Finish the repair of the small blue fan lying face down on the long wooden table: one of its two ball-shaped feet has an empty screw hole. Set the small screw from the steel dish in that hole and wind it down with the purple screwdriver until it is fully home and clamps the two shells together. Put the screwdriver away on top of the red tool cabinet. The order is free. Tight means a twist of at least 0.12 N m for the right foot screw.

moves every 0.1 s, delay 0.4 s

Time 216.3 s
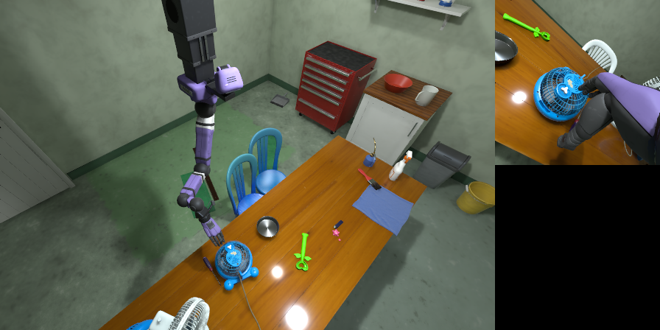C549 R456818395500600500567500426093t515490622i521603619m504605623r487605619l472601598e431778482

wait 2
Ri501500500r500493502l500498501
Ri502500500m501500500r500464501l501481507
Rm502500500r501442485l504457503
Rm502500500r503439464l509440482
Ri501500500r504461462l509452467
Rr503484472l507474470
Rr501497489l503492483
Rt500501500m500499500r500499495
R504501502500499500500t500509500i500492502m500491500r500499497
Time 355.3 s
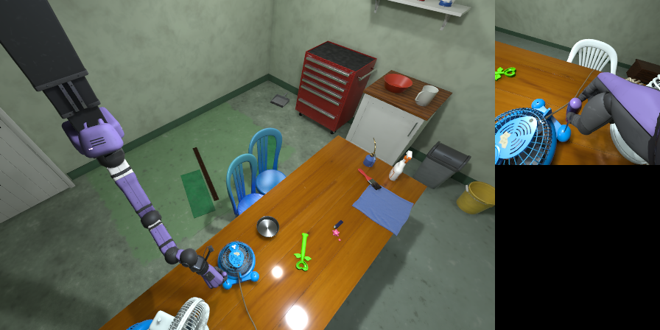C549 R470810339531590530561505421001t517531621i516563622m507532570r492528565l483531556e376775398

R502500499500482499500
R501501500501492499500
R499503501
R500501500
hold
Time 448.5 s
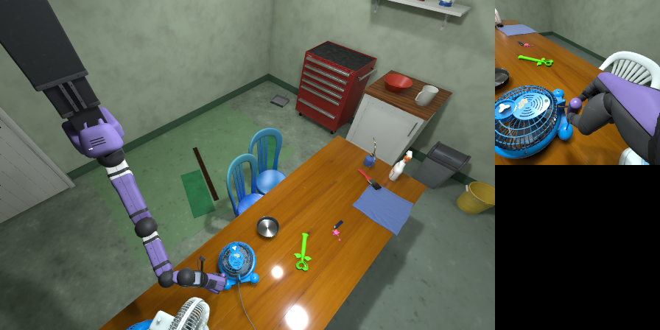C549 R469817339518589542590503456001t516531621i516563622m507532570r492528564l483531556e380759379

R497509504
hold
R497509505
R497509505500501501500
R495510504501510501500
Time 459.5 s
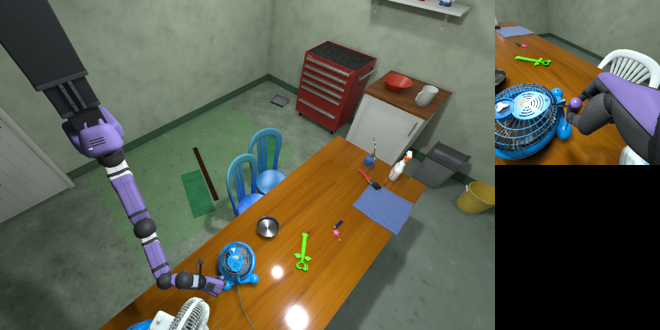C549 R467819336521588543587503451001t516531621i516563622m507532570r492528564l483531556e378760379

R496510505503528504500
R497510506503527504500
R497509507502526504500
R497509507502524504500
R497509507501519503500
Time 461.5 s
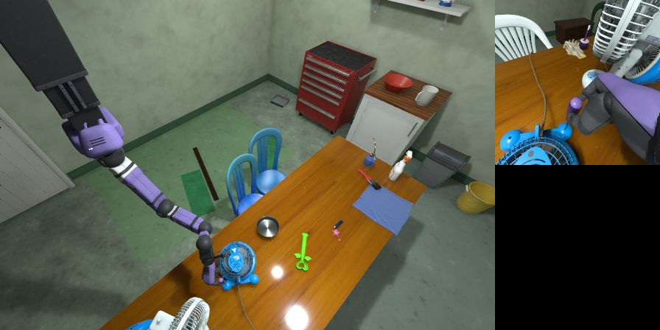C549 R465820336544590497462516409001t516531621i516563622m507532570r492528564l483531556e393772413

R497509505501511503500
hold
hold
hold
R498505501501494500500
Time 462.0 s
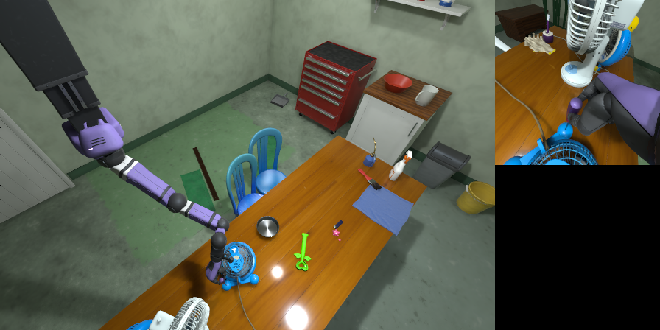C549 R466820336535592482427515433001t516531621i516563622m507532570r492528564l483531556e412754410

R500501499500489500500
R500496502498489500500
R505492507496491501500
R506489511495495502500
R507487512494498502500
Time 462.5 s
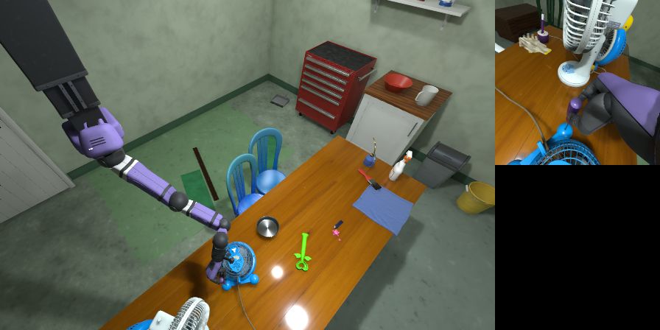C549 R466819337535592482427515434001t516531621i516563622m507532570r492528564l483531556e412753410

R505486508495498501500
R502487504497495501500
R502490499499484500500
R503495498500474499500
R499499498499468499500
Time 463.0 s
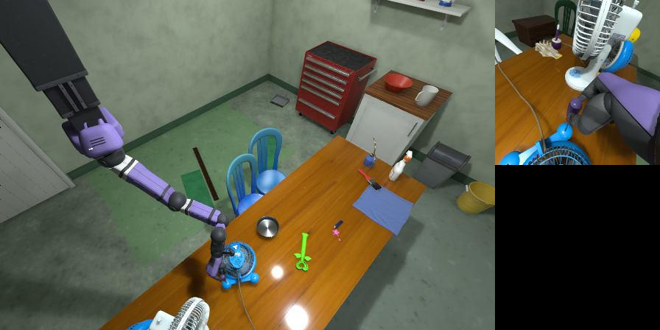C549 R468815340535592481436509424001t516531621i516563622m507532570r492528564l483531556e410758414

R501497498499469499500
R500498499499474499500
R501499499500478498500
R500500500500480498500
R499500500500480499500
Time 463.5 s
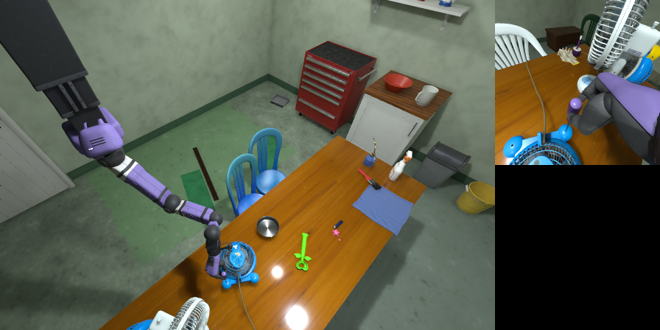C549 R469811340540591491464506407001t515531621i516563622m507532570r492528564l483531556e399769416

R500500500500480499500
R500500499500480499500
R499500499500481499500
R499500500500481499500
R500500500501481498500
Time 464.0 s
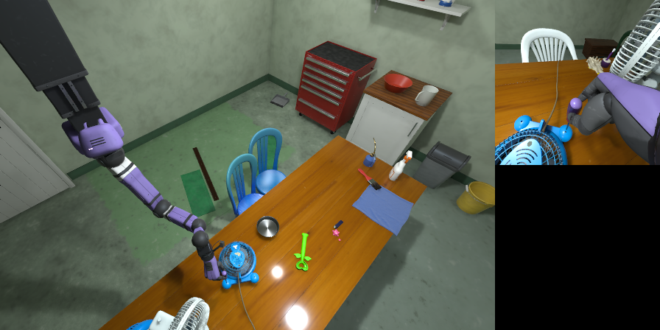C549 R470810340541591507505506400001t515531621i516563622m507532570r492528564l483531556e384778415

R500501500501481498500
R500501500501482499500
R500501500501482499500
R501500499501478499500
R500501498501473499500
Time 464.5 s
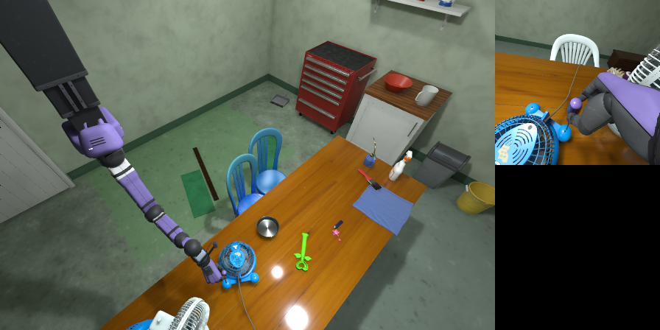C549 R470810341537591520539505408001t515531621i516563622m507532570r492528564l483531556e375780408

R501501498501469499500
R500500499501468499500
R500500500501476499500
R500501500
R499503501
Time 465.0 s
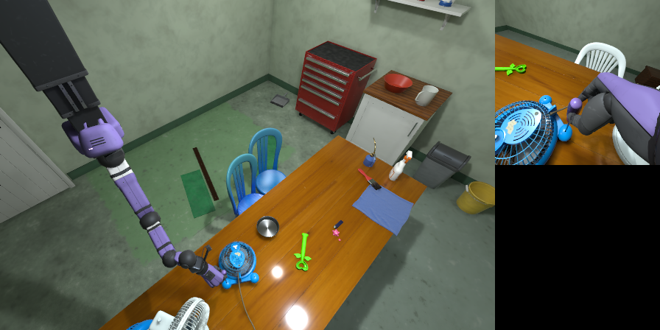C549 R470811341528590532571504429001t515531621i516563622m507532570r492528564l483531556e376772394

R500502500
R500501499
hold
hold
hold
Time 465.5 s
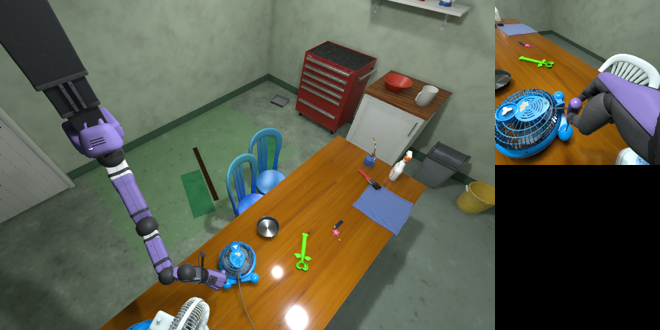C549 R469812341517590540590503456001t515531621i516563622m507532570r492528564l483531556e380760381

hold
R500502500
R500504501
R500505501
R500504500
R500503500
R499503500
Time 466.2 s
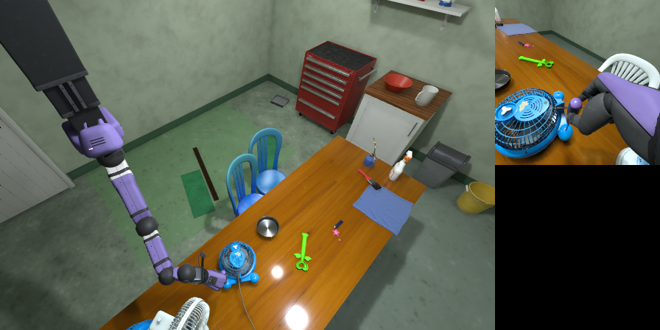C549 R469813341517590540590503456001t515531621i516563622m507532570r492528564l483531556e380760381

R499503500
R499504499
R499504497
R497505496501500499500
R496507495502500499500
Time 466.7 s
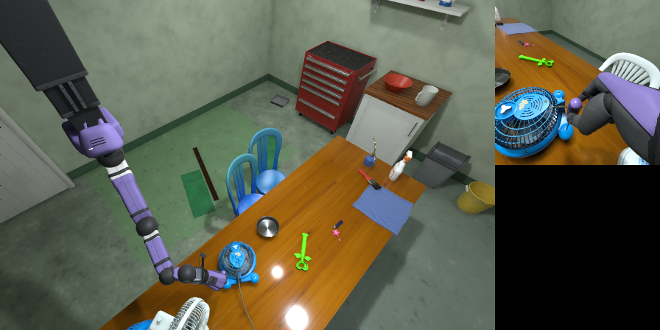C549 R469815341517590540590503456001t515531621i516563622m507532570r492528564l483531556e380761381

R496508495503500499500
R498508495
R497509496502500499500
R496510500
R496510501
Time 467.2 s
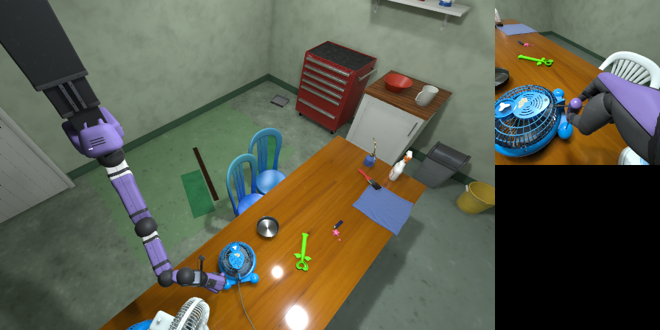C549 R468817339518589542590503456001t515531621i516563622m507532570r492528564l483531556e379760380

hold
R497508504
hold
hold
hold
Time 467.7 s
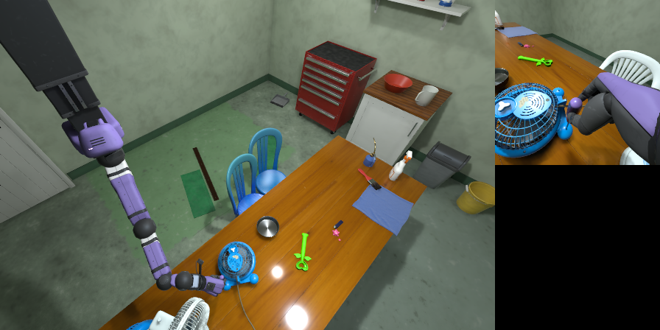C549 R467820337520588544590502456001t516531621i516563622m507532570r492528564l483531556e379757377

R496509504501510502500
R495510503502521503500
R493510506504527503500
R494509504504529503500
R494510505504530503500
R496510505503530503500
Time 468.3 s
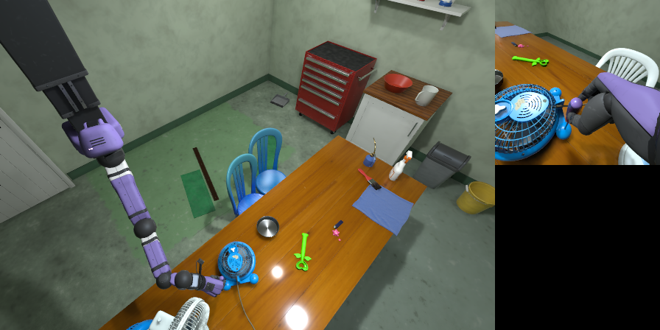C549 R467820336523588542585503447001t516531621i516563622m507532570r492528564l483531556e378760379

R496509505502522503500
R497509506502510502500
hold
hold
hold
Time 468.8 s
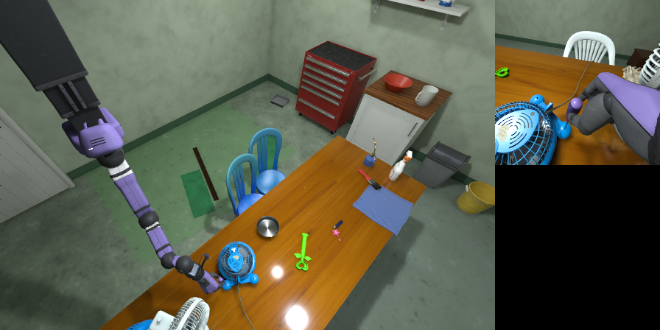C549 R465820336539587531549509413001t515531621i516563622m507532570r492528564l483531556e372777398

R499509506501511502500
R498509506502521503500
R498508509502525504500
R498508506502524504500
R498509507501522504500
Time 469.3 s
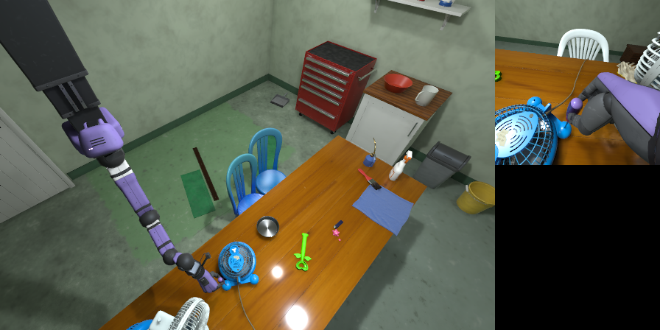C549 R465820335541587529543510410001t515531621i516563622m507532570r492528564l483531556e372778401

R498509505501517504500
R499509506501512503500
R498509504501509502500
R498509505501508502500
R499509505501509503500
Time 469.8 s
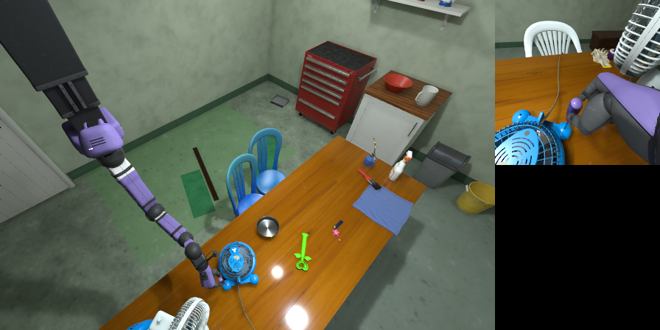C549 R465820336546588514504514401001t515531621i516563622m507532570r492528564l483531556e376781412

R500508505501509503500
R499509505501508502500
R498509504501506502500
hold
hold
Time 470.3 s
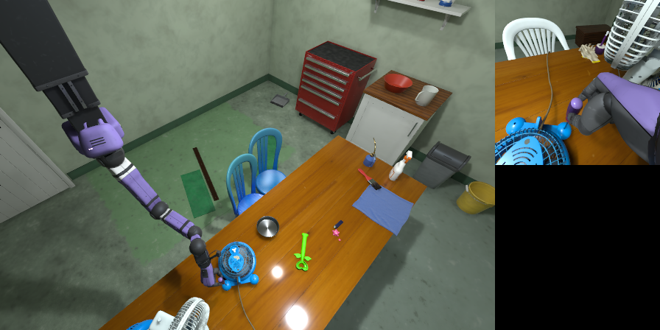C549 R465820336546588507487515402001t515531621i516563622m507532570r492528564l483531556e381779413

hold
R499509505501512502500
R499509505502524504500
R502508507502530505500
R499509506502529505500
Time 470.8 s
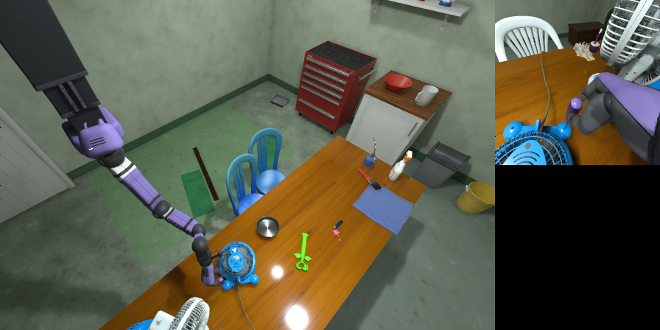C549 R465820336546589505481515403001t515531621i516563622m507532570r492528564l483531556e385777414

R498508506502521504500
R498508505502513504500
R498509505501509503500
R499509505501508502500
R497509504501508502500
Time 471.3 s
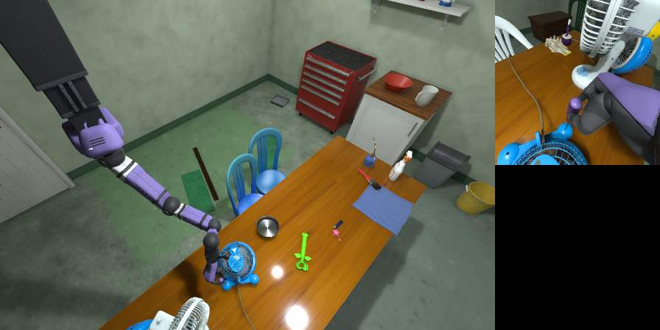C549 R465820336541591489443516419001t515531621i516563622m507532570r492528564l483531556e400767412

R498509504501508502500
R498509504501508502500
R498509505501507502500
R497509505501505502500
hold
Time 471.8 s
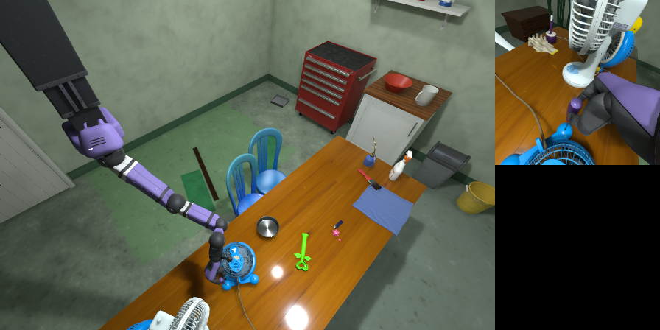C549 R465820337537592484431515430001t515531621i516563622m507532570r492528564l483531556e409758411

R497509504
hold
R498508503501498501500
R499504500501493501500
R500500499500489500500
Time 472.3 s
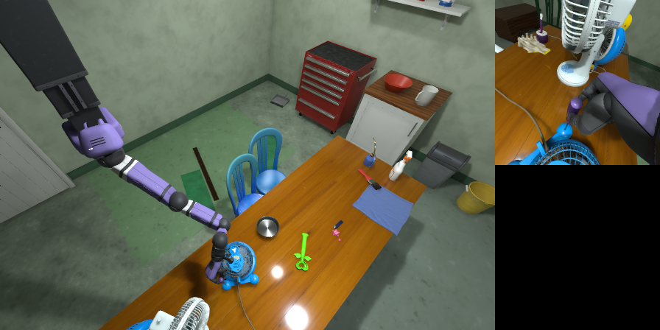C549 R465820337534592481425515436001t515531621i516563622m507532570r492528564l483531556e413752410

R502495502498490500500
R503492507496492501500
R507488511494496502500
R507488512494498502500
R505486508495498501500
R502486503497494501500
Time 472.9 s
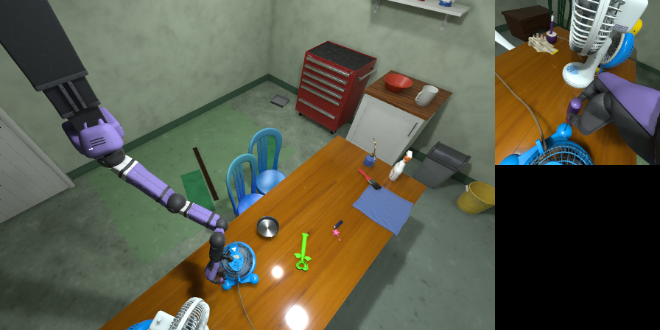C549 R466819337536592485433514427001t516531621i516563622m507532570r492528564l483531556e409757411

R502490499499483500500
R502495498500473499500
R499499498499468499500
R502498498499469499500
R501498499499474499500
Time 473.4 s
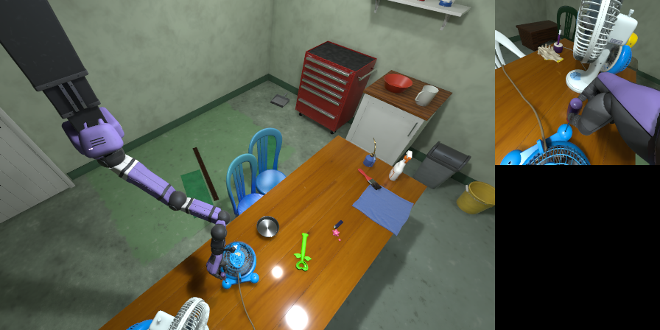C549 R468812341535592480439506421001t515531621i516563622m507532570r492528564l483531556e409759415

R500499499500479498500
R499500500500480498500
R499500499500480499500
R500500500500481499500
R500500500500481499500
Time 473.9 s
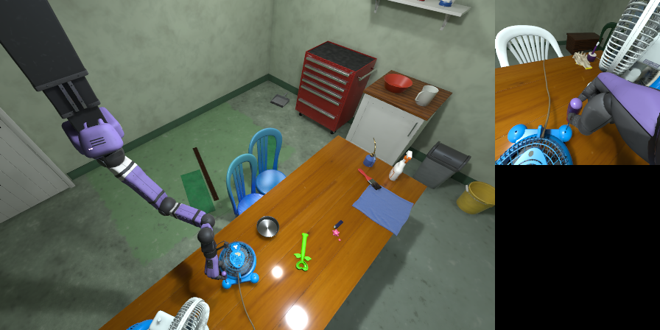C549 R469810340541591499484506401001t515531621i516563622m507532570r492528564l483531556e392774415

R500500500500481498500
R500500499500481498500
R500500500501481499500
R500500500501481499500
R500500499501482499500
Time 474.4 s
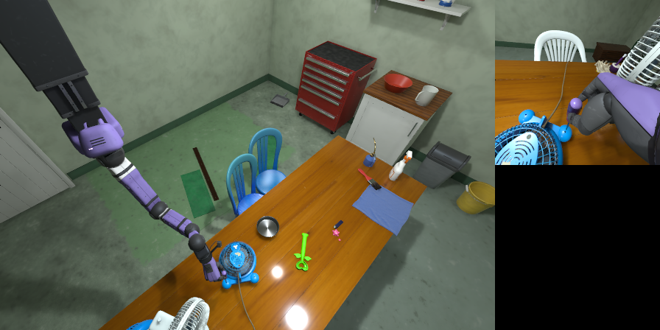C549 R470810340539591513519505402001t515531621i516563622m507532570r492528564l483531556e379780413

R499501500501482499500
R500501499501478499500
R501502499501473499500
R501500498501469499500
R501500499501468499500
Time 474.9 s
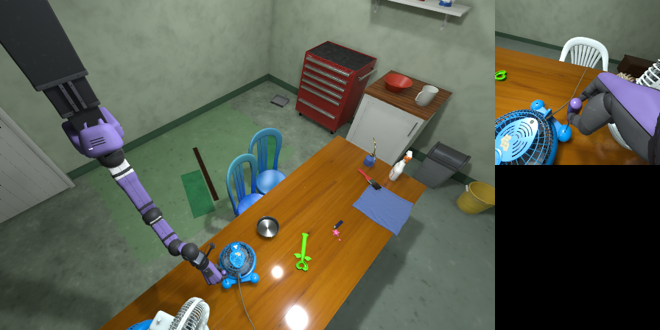C549 R470810341534591525551504414001t515531621i516563622m507532570r492528564l483531556e374778403

R500500499501476499500
R500501500
R499503502
R500503501
hold
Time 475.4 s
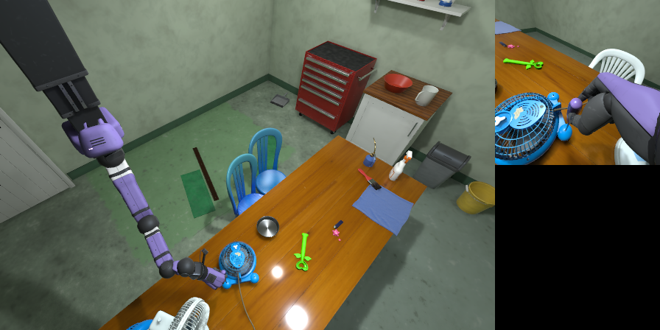C549 R469811341520590538585503447001t515531621i516563622m507532570r492528564l483531556e379765384

hold
hold
hold
hold
R500502499
